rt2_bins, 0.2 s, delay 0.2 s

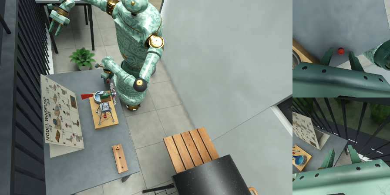R 599 -234 318, 69 18 -70, 25 -97 0, 43. L 416 98 23, 0 1 -100, -95 -32 0, 51. Base. Camera 929 761 1144, -49 -27 -83, -71 68 20

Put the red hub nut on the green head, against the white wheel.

0 128 128 128 128 128 128 154 128 128 128 127 128 128 137 128 128 128
